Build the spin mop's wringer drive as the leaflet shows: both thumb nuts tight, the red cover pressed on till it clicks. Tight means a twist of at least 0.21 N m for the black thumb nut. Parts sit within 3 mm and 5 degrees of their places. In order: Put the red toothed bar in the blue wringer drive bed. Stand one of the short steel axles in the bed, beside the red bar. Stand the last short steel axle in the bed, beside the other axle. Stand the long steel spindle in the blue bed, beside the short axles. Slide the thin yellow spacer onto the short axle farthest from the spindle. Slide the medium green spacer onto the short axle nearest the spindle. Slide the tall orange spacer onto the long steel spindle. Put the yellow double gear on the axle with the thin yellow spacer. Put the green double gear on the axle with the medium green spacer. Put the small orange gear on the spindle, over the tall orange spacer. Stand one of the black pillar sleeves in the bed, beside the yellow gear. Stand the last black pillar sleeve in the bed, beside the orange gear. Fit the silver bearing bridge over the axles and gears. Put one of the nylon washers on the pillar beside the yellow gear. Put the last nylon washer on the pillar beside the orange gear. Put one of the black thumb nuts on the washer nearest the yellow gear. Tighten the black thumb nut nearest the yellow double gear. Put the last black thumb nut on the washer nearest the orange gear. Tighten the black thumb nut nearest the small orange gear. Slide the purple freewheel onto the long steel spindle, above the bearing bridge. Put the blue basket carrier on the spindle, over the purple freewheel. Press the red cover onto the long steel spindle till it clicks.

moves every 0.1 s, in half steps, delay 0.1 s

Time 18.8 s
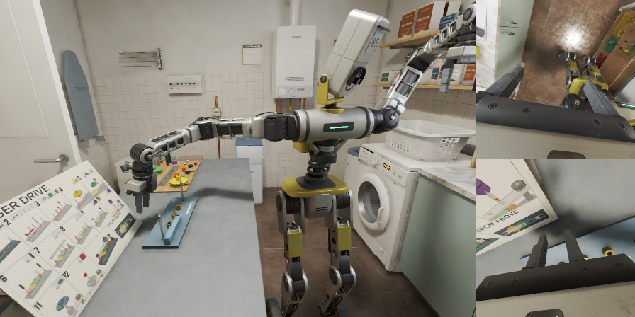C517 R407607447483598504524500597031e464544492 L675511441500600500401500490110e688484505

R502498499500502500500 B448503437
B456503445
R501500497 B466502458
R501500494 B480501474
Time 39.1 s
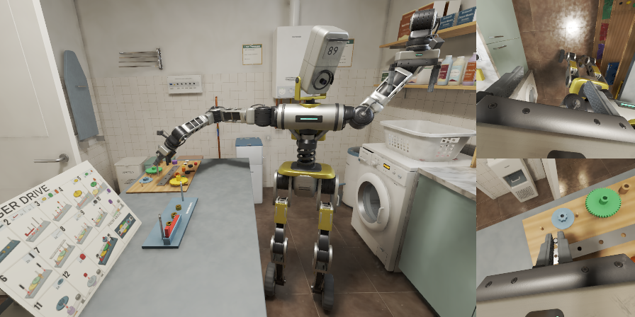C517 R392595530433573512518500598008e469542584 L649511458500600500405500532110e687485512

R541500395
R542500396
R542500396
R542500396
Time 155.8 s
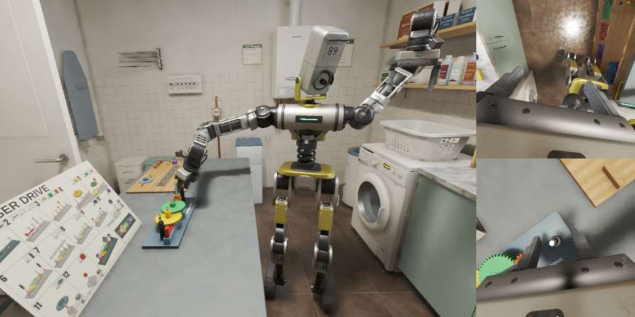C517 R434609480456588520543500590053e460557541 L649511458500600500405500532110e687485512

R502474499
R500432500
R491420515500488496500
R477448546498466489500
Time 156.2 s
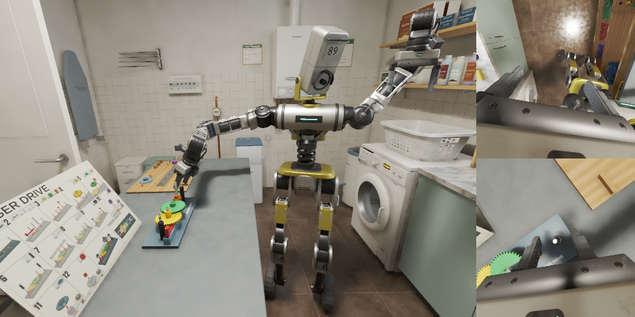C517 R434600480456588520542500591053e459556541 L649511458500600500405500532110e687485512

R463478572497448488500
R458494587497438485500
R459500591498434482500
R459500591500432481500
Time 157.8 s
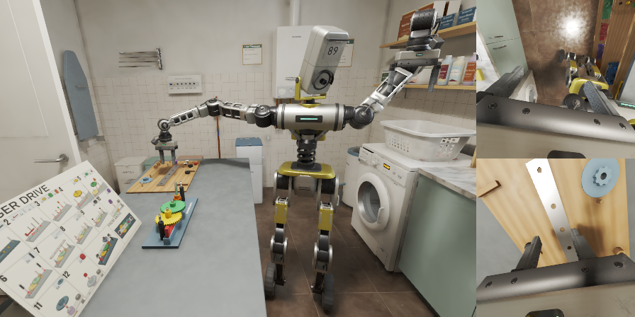C517 R401605556500600498401500516053e467530580 L649511458500600500405500532110e688485512

R494554516504486500500
R497526507
hold
hold
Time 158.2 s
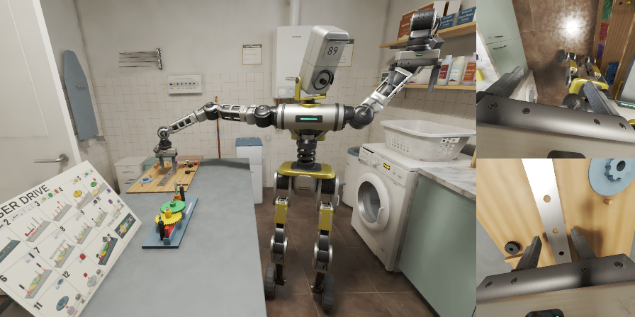C517 R399614560500600500400500506053e465535575 L649511458500600500405500532110e688485512

hold
hold
R500516500
R500530500
R500534500
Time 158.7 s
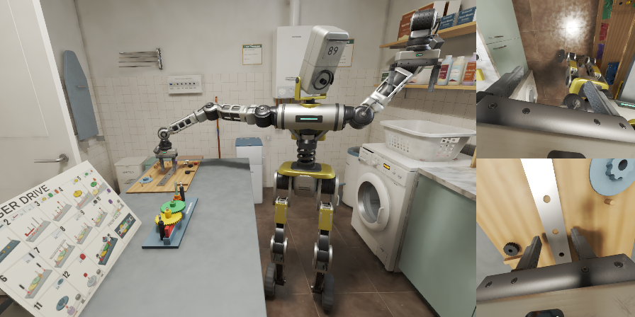C517 R399617560500600500400500506053e464535575 L649511458500600500405500532110e688485512

R500526500
R500516500
R500510500
hold
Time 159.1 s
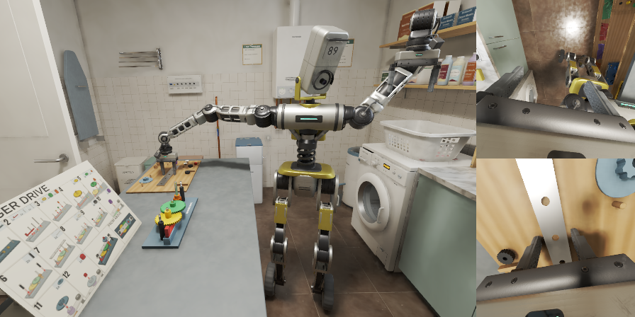C517 R399621559500600500400500506053e463537573 L649511458500600500405500532110e687485512

hold
R500502500500500500460
R500502500500500500460
R502500499500500500460
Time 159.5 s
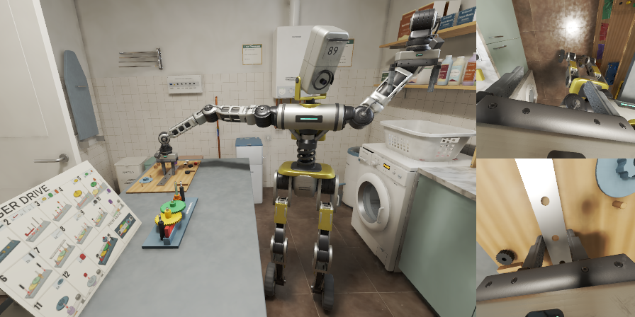C517 R399622560500600500400500506039e463537573 L649511458500600500405500532110e688485512

hold
R500498500
R500482500
R499458498
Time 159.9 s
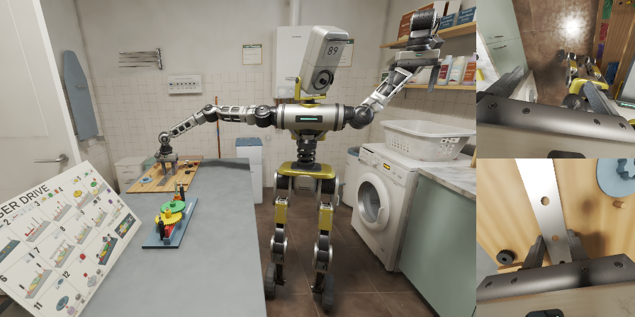C517 R399621559500600500400500506039e463537573 L649511458500600500405500532110e688485512

R501430494
R506408487e519478533
R512406466
R517414446
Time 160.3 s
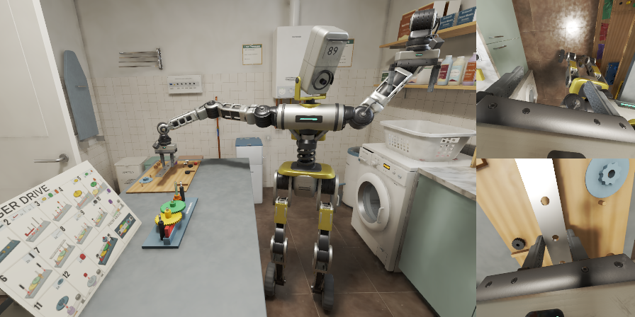C517 R400606557500600500400500506039e466533578 L649511458500600500405500532110e687485512

R523430428500498500500
R527444416
R530458407
R530468402
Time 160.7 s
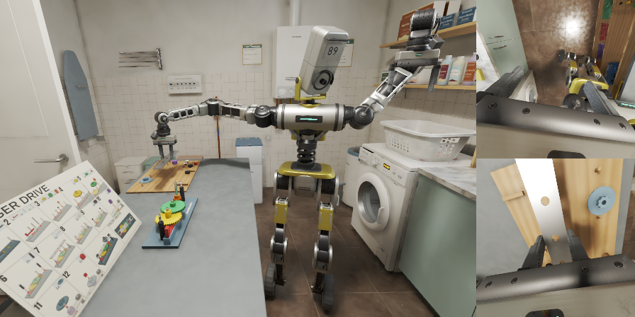C517 R405591541499600500400499505039e467530579 L649511458500600500405500532110e687485512

R530476399
R532482398
R532488398
R532492398
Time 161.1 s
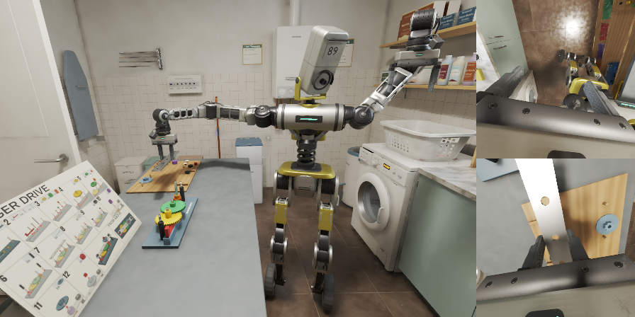C517 R411587519500600500400500506039e463534572 L649511458500600500405500532110e687485512

R532496398
R534498397
R534498397
R532498398
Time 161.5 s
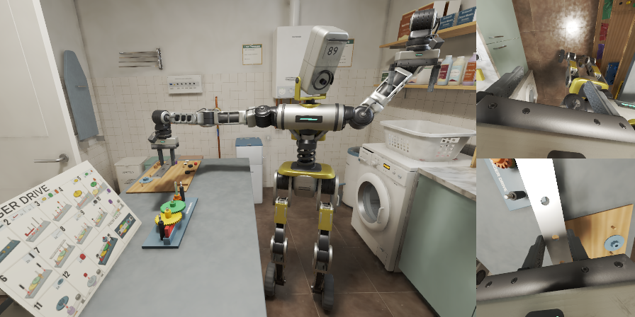C517 R418586497500600500400500505039e459543558 L649511458500600500405500532110e687485512

R531500397500498500500
R531502397e503514410
R532502398
R532500398
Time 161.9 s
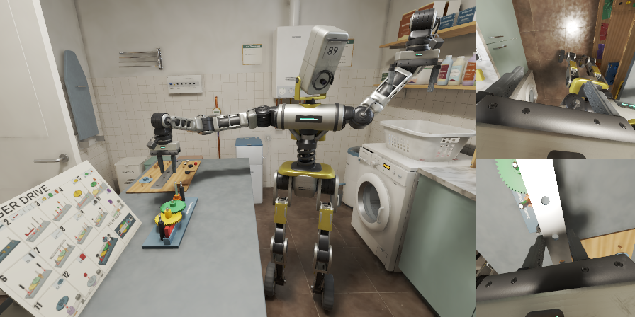C517 R425586475500600501400500505039e458549539 L649511458500600500405500532110e687485512

R534502397
R533502400
R527506413
R522506431
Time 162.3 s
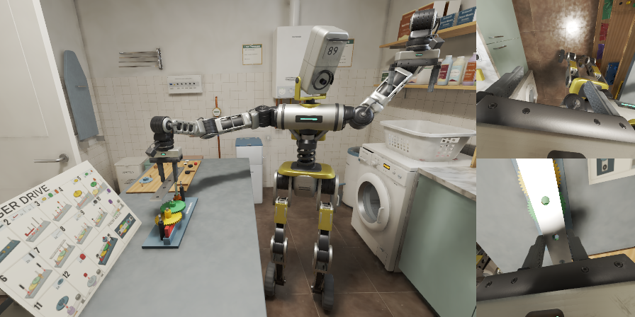C517 R432587454500600501400500505039e463549518 L649511458500600500405500532110e687485512

R513504461
hold
hold
hold
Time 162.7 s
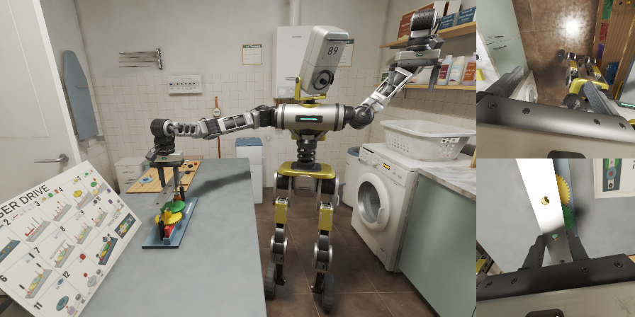C517 R434588447500600500400500505039e467547509 L649511458500600500405500532110e687485512

R500506500
R501512502
R499514503
R498510501
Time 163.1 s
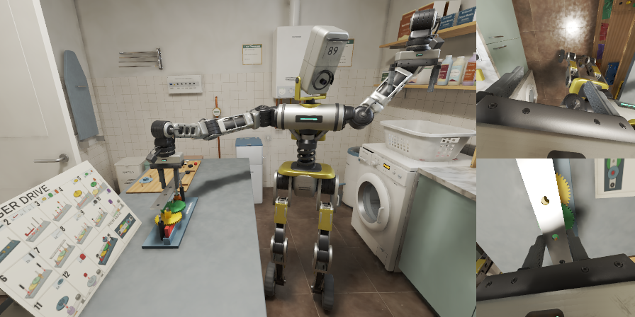C517 R434590447500600501400500505040e467548509 L649511458500600500405500532110e687485512

R499512498
R501514497
R500522500
R500530500
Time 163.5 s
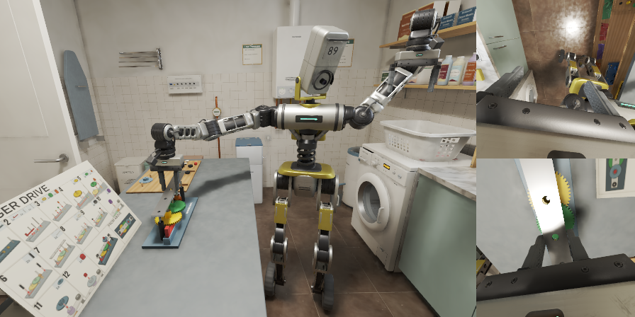C517 R434592447500600501400500505040e467549509 L649511458500600500405500532110e687485512

R499530503
R499528506
R497528507
R497532507
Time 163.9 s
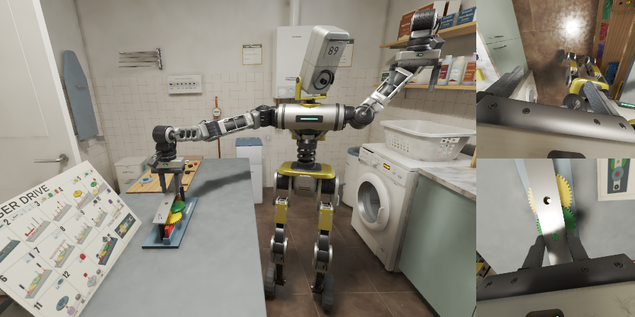C517 R434594446499600499400499505039e467550510 L650511458500600500405500532110e688485512

R497538507
R497542507
hold
hold
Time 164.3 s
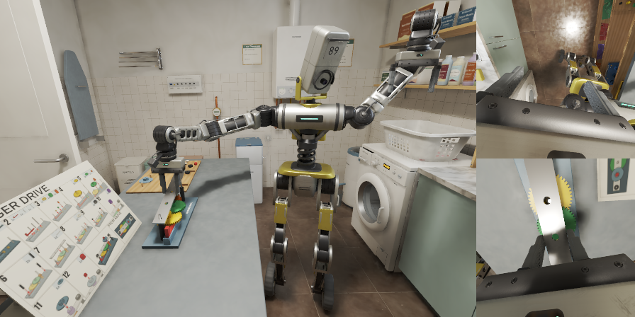C517 R434594446499600498400499505040e467550510 L650511458500600500405500532110e688485512

R497520509
R497498509
R497476507
R500458507
R501462509
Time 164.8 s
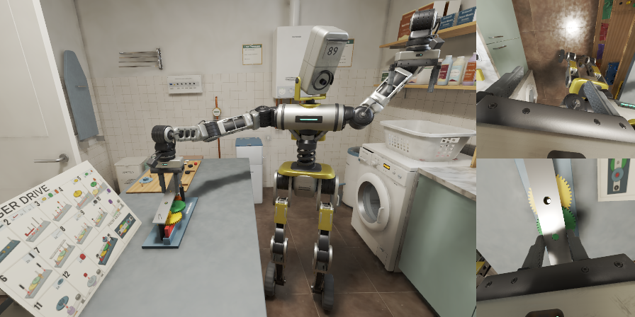C517 R434593446500600499400500504039e467550510 L649511457500600500405500532110e687485512

hold
hold
hold
R499504503
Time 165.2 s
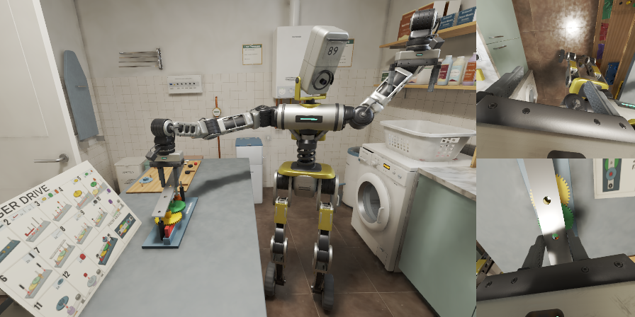C517 R434588447500600499400500505039e467548510 L649511458500600500405500532110e687485512

R500506504
R500510504
R501510502
R500510500
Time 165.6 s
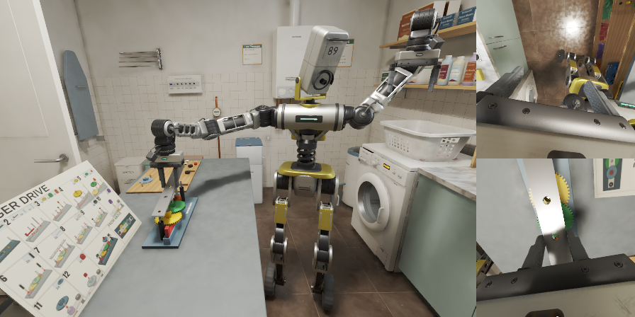C517 R434589448500600499400500505040e466548511 L649511458500600500405500532110e687485512

R500510500
R501510502
R501514502
R500522500
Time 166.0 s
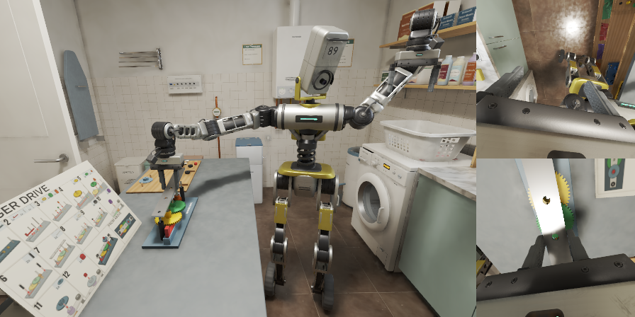C517 R434591447500600500400500505040e466549511 L649511458500600500405500532110e687485512

R500528500
R502526499
R501518502
R501510502
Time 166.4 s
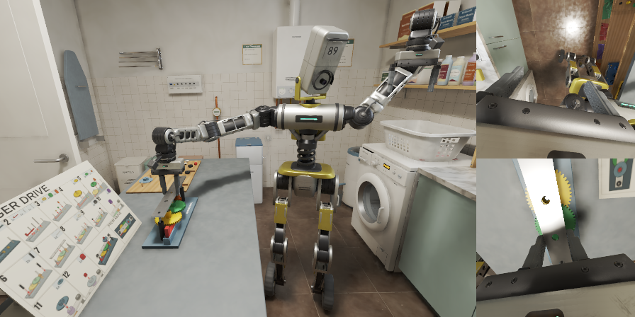C517 R434596447500600500400500505039e467551511 L649511458500600500405500532110e687485512

R501508502
R499508503
R498510501
hold
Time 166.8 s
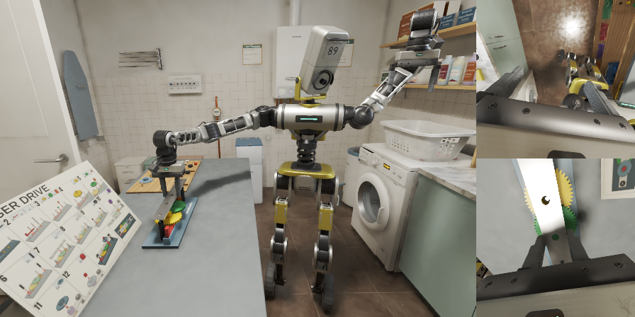C517 R434598447500600500400500504039e467552511 L649511458500600500405500532110e687485512

R501502502
hold
R501498502500500500500
hold
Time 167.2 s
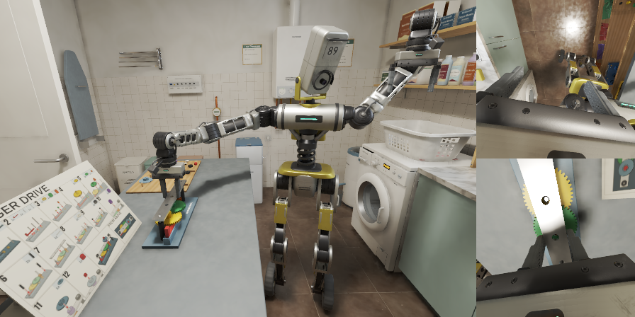C517 R434599447500600500400500505039e467553511 L649511458500600500405500532110e687485512

hold
R501504502
R501510502
R501510502
R499506503
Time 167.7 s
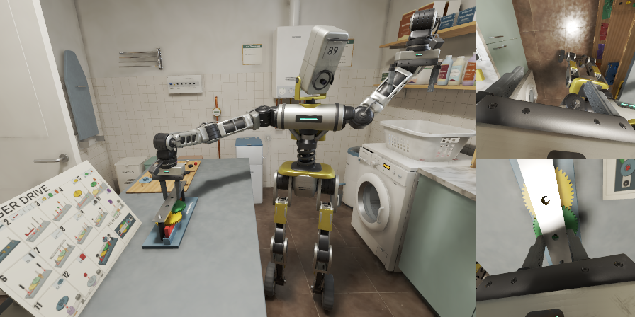C517 R434601447500600500400500505039e467553511 L649511458500600500405500532110e687485512

R499506503
R499506503
R499508503
R499510503
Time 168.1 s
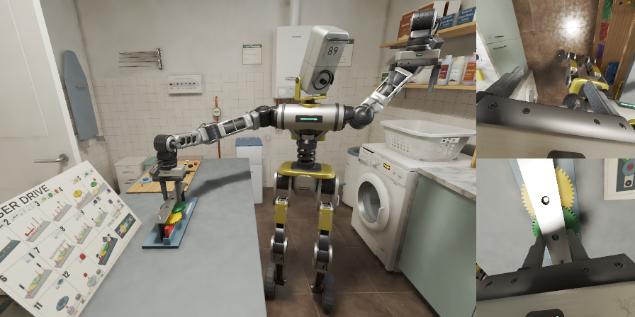C517 R434602447500600499400500505040e467554512 L649511458500600500405500532110e687485512

R499510503
R500514500
hold
R499516503
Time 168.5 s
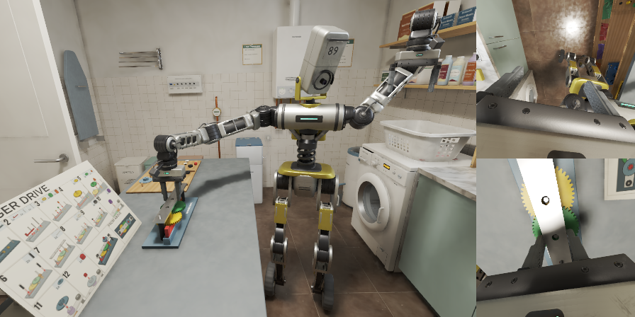C517 R434602447500600499400500505039e467554512 L650511458500600500405500532110e688485512

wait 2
R499508503
R500500500
R500498500
R499498498
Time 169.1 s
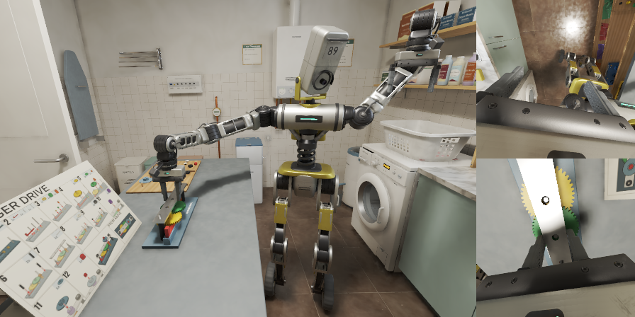C517 R434602447500600499400500505039e467554512 L649511458500600500405500532110e688485512

R501500497
R502504499
R502504499
R500504500
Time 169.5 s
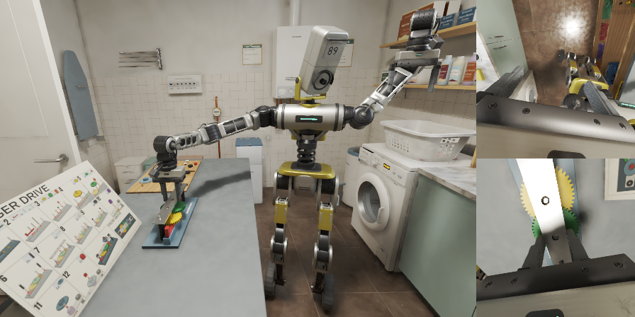C517 R434603447500600500400500505039e467554511 L649511458500600500405500532110e687485512

R500506500
R500506500
R500504500
hold
hold
